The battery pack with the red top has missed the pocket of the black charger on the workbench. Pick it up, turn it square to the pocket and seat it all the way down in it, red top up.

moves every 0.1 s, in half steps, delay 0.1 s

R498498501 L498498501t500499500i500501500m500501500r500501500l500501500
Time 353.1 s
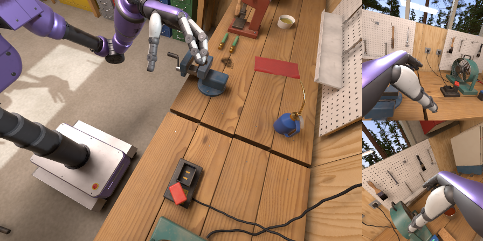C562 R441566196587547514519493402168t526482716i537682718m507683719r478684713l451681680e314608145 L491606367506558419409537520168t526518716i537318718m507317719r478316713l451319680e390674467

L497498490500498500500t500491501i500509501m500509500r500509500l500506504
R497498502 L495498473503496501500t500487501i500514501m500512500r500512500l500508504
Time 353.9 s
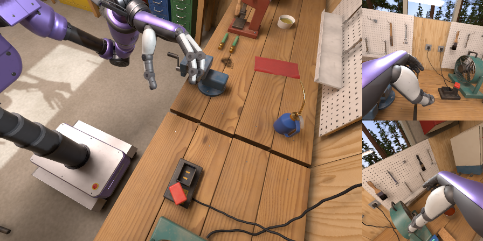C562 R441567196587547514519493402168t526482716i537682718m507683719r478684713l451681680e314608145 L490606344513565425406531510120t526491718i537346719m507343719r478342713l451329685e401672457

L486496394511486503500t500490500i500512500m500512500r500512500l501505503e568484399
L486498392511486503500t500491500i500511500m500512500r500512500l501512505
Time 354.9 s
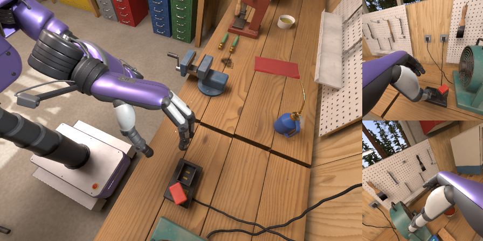C562 R441567196587547514519493402168t526482716i537682718m507683719r478684713l451681680e314608145 L486612287531581450405524480080t527470717i537366719m507362719r478361713l452358691e428656395

L497524420514482508500t500504500i500497500m500499500e503462407
L497518448509490504500e469502418
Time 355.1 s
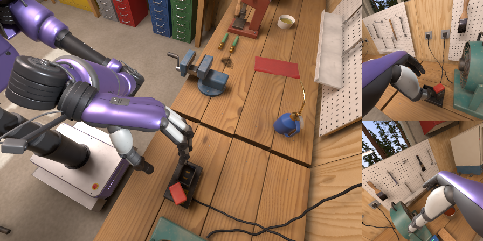C562 R441567196587547514519493402168t526481716i537682718m507683719r478684713l451681680e314608145 L486615276533585459407522472080t527470718i537365720m507363719r478361713l452358691e432648384

L500512472505492504500e437536419
L500516481505492504500e428540422
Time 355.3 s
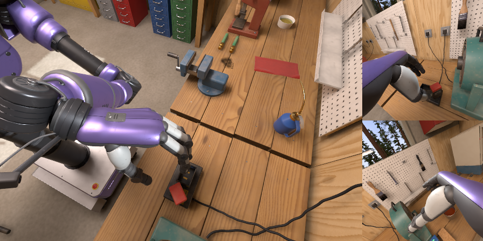C562 R441567196587547514519494402168t526481716i537682718m507683719r478684713l451681680e314608145 L486617272533587464408522469085t526474718i537363719m507362719r478361713l452358691e430646374

L500522481505490504500e434532432
L504526484505488501500e440524443
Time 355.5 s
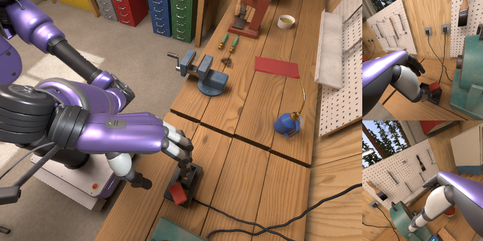C562 R441566196587547514519493402168t526481716i537682718m507683719r478684713l451681680e314608145 L486618269532589467408520466085t526474718i537363719m507362719r478361713l452358691e422649364

L504522491504488500500e454516458
L501516495503492498500e470512474
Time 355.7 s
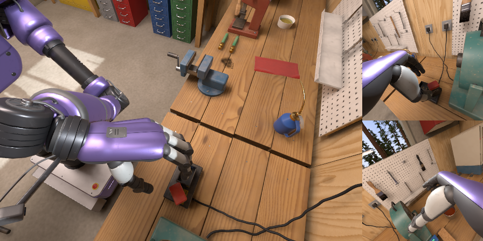C562 R441567196587547514519494402168t526481716i537682718m507683719r478684713l451681680e314608145 L487621267532590471409520463085t526474718i537363719m507362719r478361713l452358691e416651357

L502508499502496499500e483508487
hold
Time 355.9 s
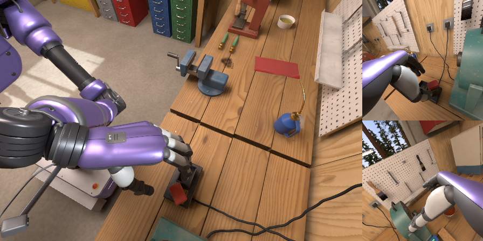C562 R441567196587547514519494402168t526481716i537682718m507683719r478684713l451681680e314608145 L487623267533591473410520460085t526474718i537363719m507362719r478361713l452358691e413652353

L500498504499500498500
hold
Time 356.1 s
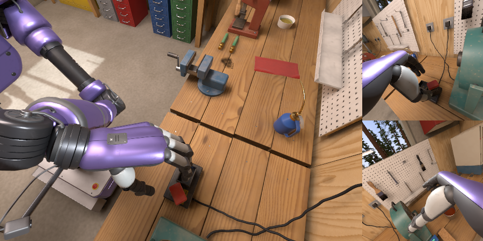C562 R441567196587547514519494402168t526481716i537682718m507683719r478684713l451681680e314608145 L487623267533591473410520460085t526474717i537363719m507362719r478361713l452358691e412652353

hold
hold
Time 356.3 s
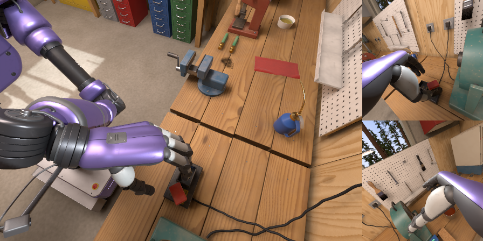C562 R441567196587547514519494402168t526481716i537682718m507683719r478684713l451681680e314608145 L487623267533590472411521460085t526474718i537363719m507362719r478361713l452358691e412653353

hold
hold
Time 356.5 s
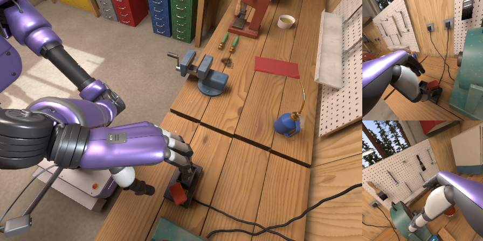C562 R441567196587547514519494402168t526481716i537682718m507683719r478684713l451681680e314608145 L487623267533590473411521460085t526474718i537363719m507362719r478361713l452358691e412653353

L499496503
hold
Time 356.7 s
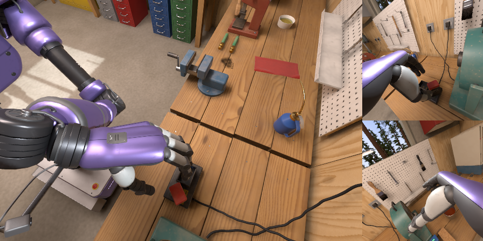C562 R441567196587547514519494402168t526481716i537682718m507683719r478684713l451681680e314608145 L487623267533590472411521460085t526474717i537363719m507362719r478361713l452358691e412653353

hold
L497498502
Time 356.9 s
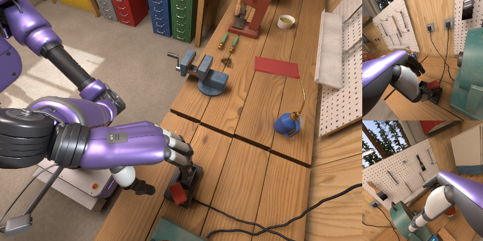C562 R441567196587547514519494402168t526481716i537682718m507683719r478684713l451681680e314608145 L487623267533590472411521460085t526474718i537363719m507362719r478361713l452358691e412653353

L498502501t500495500i500505500m500505500r500505500l500505500
L507512496e515496514
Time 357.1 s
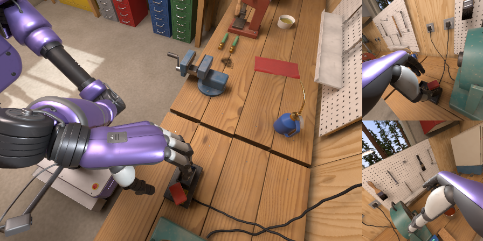C562 R441567196587547514519494402168t526481716i537682718m507683719r478684713l451681680e314608145 L487623267533590472411521460085t526474718i537363719m507362719r478361713l452358691e412653353

L515524493500498500500t500495500i500505500m500505500r500505500l500505500e530492526
L520536490500496500500t500496500i500505500m500505500r500505500l500505500e530492531
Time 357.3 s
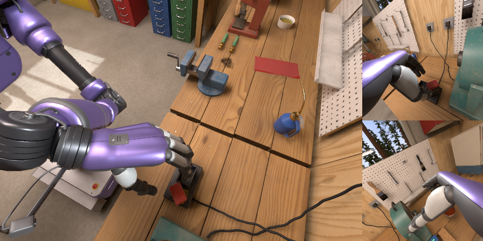C562 R441566196587547514519494402168t526481716i537682718m507683719r478684713l451681680e314608145 L489625267533590473411521460077t527470718i537367719m507367719r478365713l452363691e413653354

L517544485t500496500i500505500m500505500r500505500l500505500e525494529
L513546483500498500500i500505500m500505500r500505500l500505500e524494528
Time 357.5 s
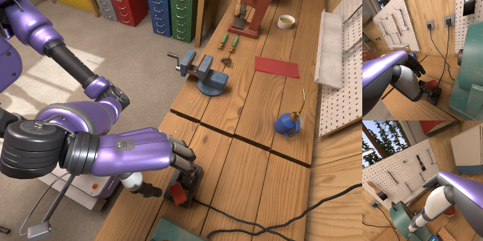C562 R441567196587547514519494402168t526481716i537682718m507683719r478684713l451681680e314608145 L491630265534590474412521458072t527468718i537370719m507370719r478368713l452366691e416652358

L512546486t500496500i500505500m500505500r500505500l500505500e524494528
L510540485t500496500i500505500m500505500r500505500l500505500e523492526
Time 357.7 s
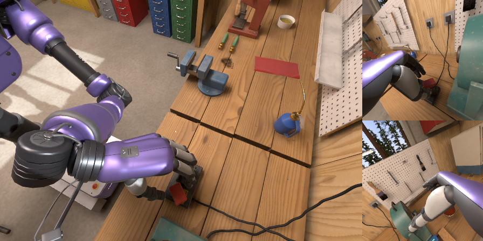C562 R441567196587547514519494402168t526481716i537682718m507683719r478684713l451681680e314608145 L493635263535590475412522457067t527466718i536373719m507373719r478372713l452369691e419651361

L507532489t500496500i500505500m500505500r500505500l500505500e521490523
L502520492t499496500i500505500m500505500r500505500l500505500e512494512
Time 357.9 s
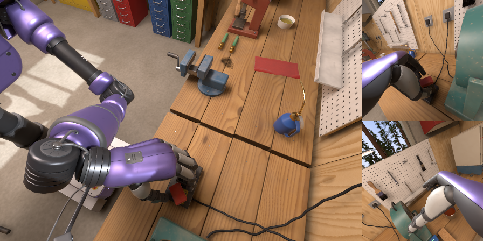C562 R441567196587547514519494402168t526481716i537682718m507683719r478684713l451681680e314608145 L494640262535590475412522457061t527463718i536377719m507376719r478375713l452372691e421650364

L500512496t499496500i500505500m500505500r500505500l500505500
Lt500496500i500505500m500505500r500505500l500505500
